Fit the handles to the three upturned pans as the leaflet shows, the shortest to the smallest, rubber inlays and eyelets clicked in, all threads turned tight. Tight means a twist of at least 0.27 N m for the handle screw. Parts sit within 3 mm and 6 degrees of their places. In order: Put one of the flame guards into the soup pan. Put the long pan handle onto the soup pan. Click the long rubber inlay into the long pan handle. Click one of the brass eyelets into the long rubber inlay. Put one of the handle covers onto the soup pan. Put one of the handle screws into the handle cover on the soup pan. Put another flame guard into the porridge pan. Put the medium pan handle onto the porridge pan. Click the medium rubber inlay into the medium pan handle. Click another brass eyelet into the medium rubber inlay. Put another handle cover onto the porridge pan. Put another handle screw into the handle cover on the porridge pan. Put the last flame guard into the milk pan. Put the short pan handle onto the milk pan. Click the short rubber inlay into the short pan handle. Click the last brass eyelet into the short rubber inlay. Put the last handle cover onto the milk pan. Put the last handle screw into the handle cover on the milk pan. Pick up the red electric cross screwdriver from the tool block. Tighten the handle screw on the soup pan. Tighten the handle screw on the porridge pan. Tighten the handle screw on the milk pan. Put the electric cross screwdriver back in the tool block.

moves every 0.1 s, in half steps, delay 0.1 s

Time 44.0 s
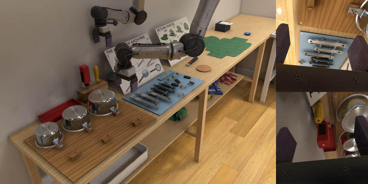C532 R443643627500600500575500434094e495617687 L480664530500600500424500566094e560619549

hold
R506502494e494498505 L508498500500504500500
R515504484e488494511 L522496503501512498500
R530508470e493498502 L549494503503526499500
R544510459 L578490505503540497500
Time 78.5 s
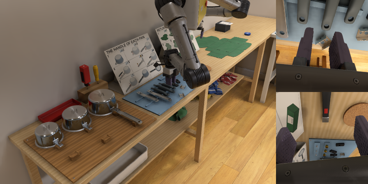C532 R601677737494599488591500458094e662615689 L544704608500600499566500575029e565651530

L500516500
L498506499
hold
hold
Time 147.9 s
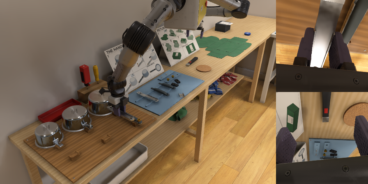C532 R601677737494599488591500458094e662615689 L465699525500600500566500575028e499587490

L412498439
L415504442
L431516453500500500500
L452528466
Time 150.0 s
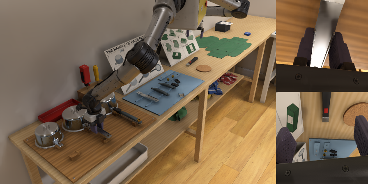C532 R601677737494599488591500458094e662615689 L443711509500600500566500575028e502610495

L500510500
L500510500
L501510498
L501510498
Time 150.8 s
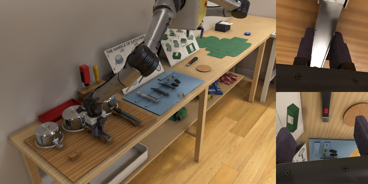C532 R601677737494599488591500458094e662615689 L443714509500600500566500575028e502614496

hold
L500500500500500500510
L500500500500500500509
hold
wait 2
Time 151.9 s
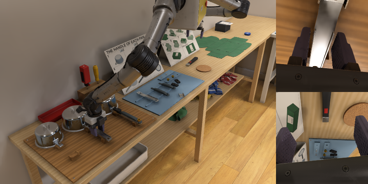C532 R601677737494599488591500458094e662615689 L443713509500600500566500575037e502613496

L534448533
L556458555
L572472571
L582486580503502499500
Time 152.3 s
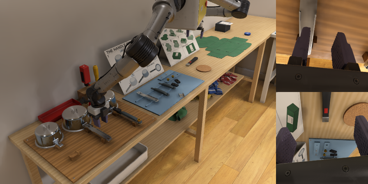C532 R601677737494599487591500458094e662615689 L451703517500600499566501575037e501597491

L582494580
L580498579500502500500
L580498579500502500500
L582498580
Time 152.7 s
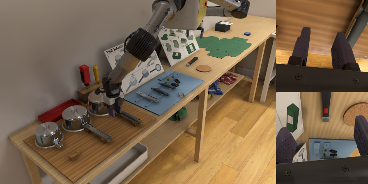C532 R601677737494599488591500458094e662615689 L466701532500600499567500574037e502595490

L580498579
L580500579500502500500
L580500579
L581498577501502498500
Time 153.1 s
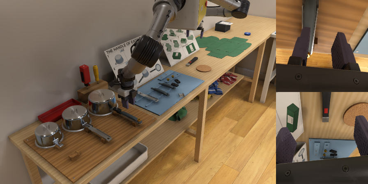C532 R601677737494599488591500458094e662615689 L483701549500600500568500574037e508603490

L580498579
L578498579500502500500
L580498579
L580498579
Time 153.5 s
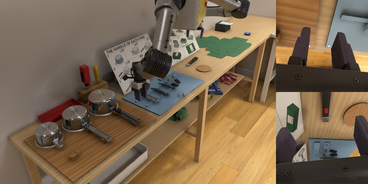C532 R601677737494599488591500458094e662615689 L502700567500600500569500573037e520623496

L580500579500502500500
L580500579
L580500579
L578504579501502498500
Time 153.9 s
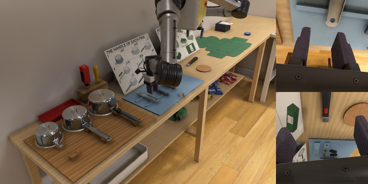C532 R601677737494599488591500458094e662615689 L519700584500600500569500572037e534639507

L577510576
L565520562500502500500
L548528546
L526530525
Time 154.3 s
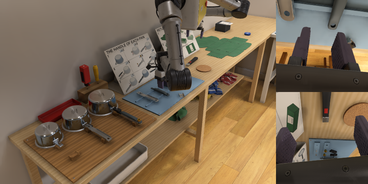C532 R601677737494599488591500458094e662615689 L534703599500600500570500571037e545650519

L508526509
L500516500
hold
L500500500
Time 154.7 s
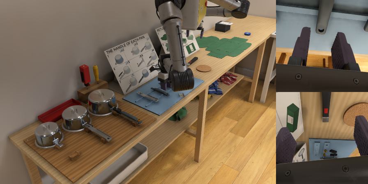C532 R601677737494599488591500458094e662615689 L536707601500600499570500571037e546651521

hold
L497500501
L489508509
L478516523
L467526534
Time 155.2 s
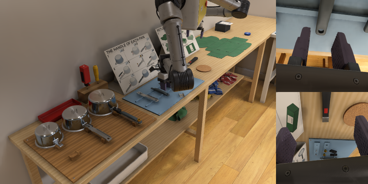C532 R601677737494599488591500458094e662615689 L535708602500600500570500571037e545651521

L461532538
L467534532
L478530523
L491524510
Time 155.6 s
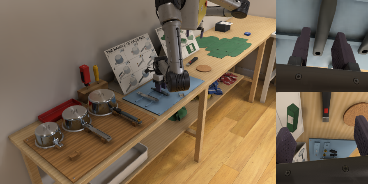C532 R601677737494599488591500458094e662615689 L528714609500600500570500571037e542657529

L497516503
L500508500
hold
hold
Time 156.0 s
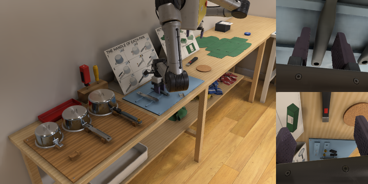C532 R601677737494599488591500458094e662615689 L526718610500600500570500571037e542658531

L501500498500500500479
hold
L500500500
hold
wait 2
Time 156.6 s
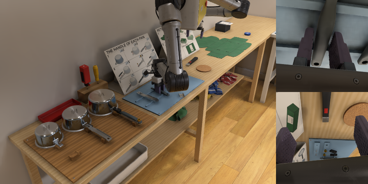C532 R601677737494599488591500458094e662615689 L526718610500600500570500571023e542658531

hold
L500500500500500500495
hold
hold
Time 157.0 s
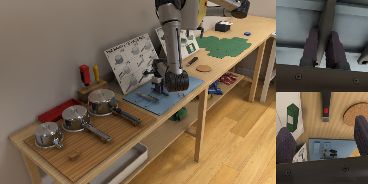C532 R601677737494599488591500458094e662615689 L526718610500600500570500571016e542658531

L500500500500500500496
L500500500500500500508
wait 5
L500484500
L499466497
L491452489
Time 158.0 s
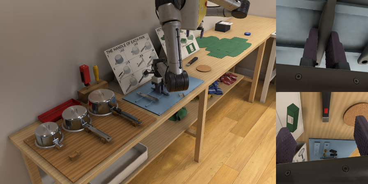C532 R601677737494599488591500458094e662615689 L526717610500600500570500571017e542658531

L479450473
L460458448500498500500
L442470425
L431482412
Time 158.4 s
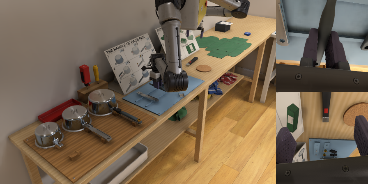C532 R601677737494599488591500458094e662615689 L520707602500600500570500572017e537651521

L429488411500498500500
L431492412
L431494412
L430496409
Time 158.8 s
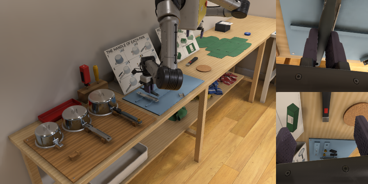C532 R601677737494599487591500458094e662615689 L506704583500600500569500572017e527637505

L430494409500498500500
L431494412
L429494411
L429494411499498502500
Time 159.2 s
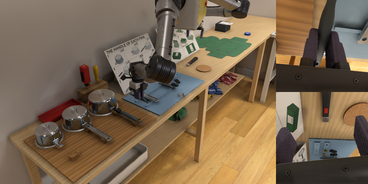C532 R601677737494599487591500458094e662615689 L491703564501600500569499573017e517619495

L432494410
L431494412
L431494412500498500500
L429494411
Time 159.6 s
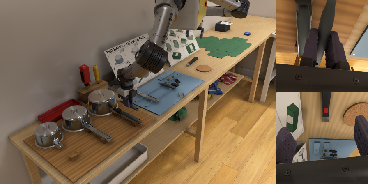C532 R601677737494599487591500458094e662615689 L478702548500600500568500573017e510607491

L430494409
L432494410
L431496412498498499500
L431498412
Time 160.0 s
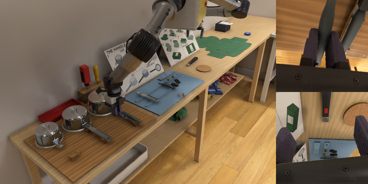C532 R601677737494599487591500458094e662615689 L463701529500600500567500574017e503594490

L432504414
L441514421
L453524437500498500500
L471534464
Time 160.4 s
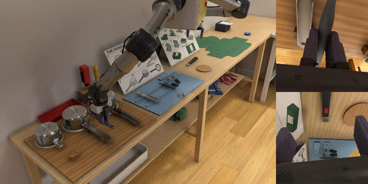C532 R601677737494599488591500458094e662615689 L448702509501600500566500575017e502599491

L490540486
L500536500
L502524501
L500510500
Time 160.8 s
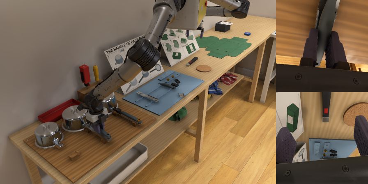C532 R601677737494599488591500458094e662615689 L446709506501600500566500575017e504607493

hold
hold
L499500502500500500505
L499502502
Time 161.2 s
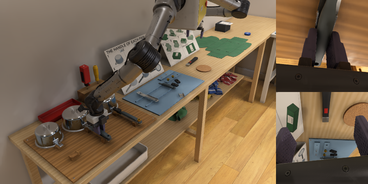C532 R601677737494599488591500458094e662615689 L446710506501600500566500575019e504609493

L500506500
L500506500
L500504500
L500504500
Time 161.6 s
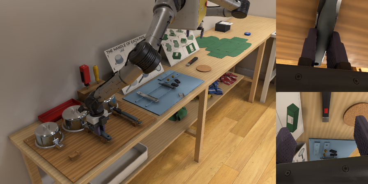C532 R601677737494599488591500458094e662615689 L446711506501600500566500575020e504610494

L500504500
hold
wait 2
L500500500500500500510
L500500500500500500506
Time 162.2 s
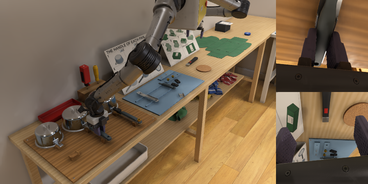C532 R601677737494599488591500458094e662615689 L446712506501600500566500575020e504610494

hold
hold
hold
hold
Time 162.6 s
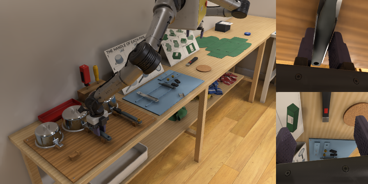C532 R601677737494599488591500458094e662615689 L446712506501600500566500575026e504610494

L500496500
L500488500
L500484500
L500484500
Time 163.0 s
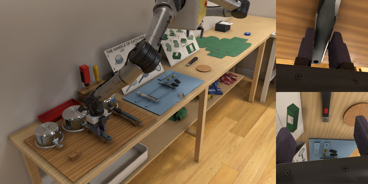C532 R601677737494599488591500458094e662615689 L446710506500600500566500575026e504608493

L500488500
hold
hold
L500500500500500500482
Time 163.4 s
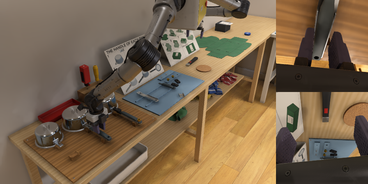C532 R601677737494599488591500458094e662615689 L446709506500600500566500575026e504607493

hold
hold
hold
hold
hold
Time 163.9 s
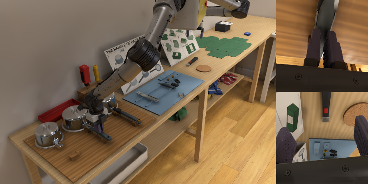C532 R601677737494599488591500458094e662615689 L446708506500600500566500575006e504607493

hold
L500506500
L500510500
L504514501
L503514503
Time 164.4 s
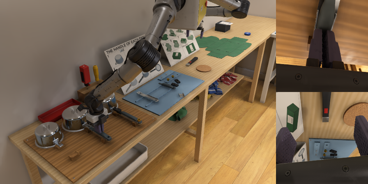C532 R601677737494599488591500458094e662615689 L446710506500600500566500575006e504608493

L505516504
L507520504
L507522504
hold
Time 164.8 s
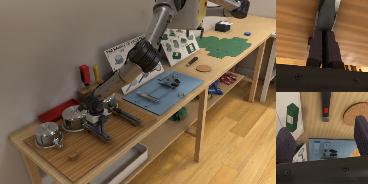C532 R601678737494599487591500458094e662615689 L446710506500600500566500575006e504608493

hold
L504508501
L502496501501500498522
L503484503
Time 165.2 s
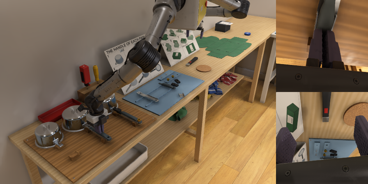C532 R601678737494599488591500458094e662615689 L446710506500600500566500575006e504608493

L506472508
L522470532
L544476560
L559486579500500500500
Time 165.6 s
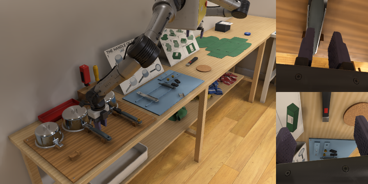C532 R601677737494599487591500458094e662615689 L449705511500600500566500575028e503602491

L565492587
L566496592
L568498592
L568500592
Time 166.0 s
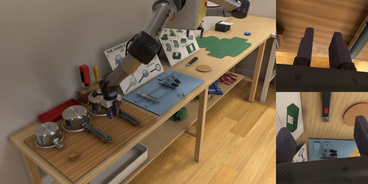C532 R601677737494599488591500458094e662615689 L462703529500600500566500575028e504598490

L568500592
L566500592
L566500592
L566500592
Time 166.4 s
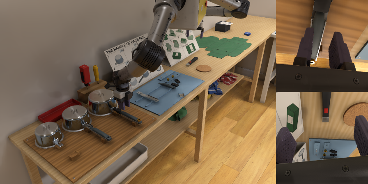C532 R601677737494599488591500458094e662615689 L477703548500600500566500575028e509607491

L568500592
L566500592
L566500592
L566500592
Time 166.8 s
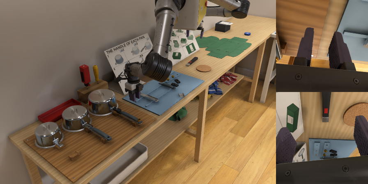C532 R601677737494599488591500458094e662615689 L491703568500600500566500575028e516622497

L566500592
L568500592
L568500592
L566500592
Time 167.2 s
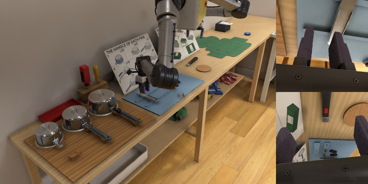C532 R601677737494599488591500458094e662615689 L506703590500600500566500575028e527644512

L566500592
L566500592
L568500592
L566500592
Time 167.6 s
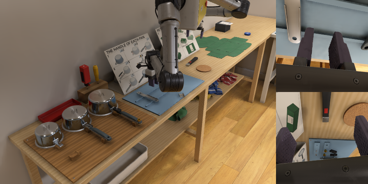C532 R601677737494599488591500458094e662615689 L520703609500600500566500575028e537657529

L566498592
L566498592
L568498592
L568500590
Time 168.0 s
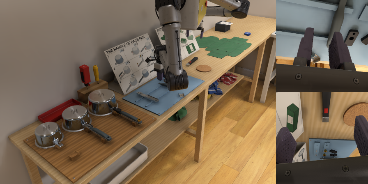C532 R601677737494599488591500458094e662615689 L532702626500600500566500575028e543663544

L566502590
L566506592
L564510589
L555518574e523502568
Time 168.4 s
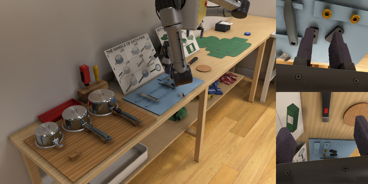C532 R601677737494599488591500458094e662615689 L548704648500600499566500575028e555667567

L540528554
L520530529
L507526511
L501516498
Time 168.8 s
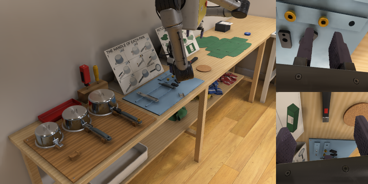C532 R601677737494599488591500458094e662615689 L554709656500600500566500575028e556667574

hold
L498502499
hold
L500502500
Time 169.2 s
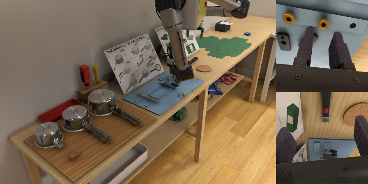C532 R601677737494599488591500458094e662615689 L554710656500600500566500575028e556667574

L500512500
L502522501
L502528501
L500528500
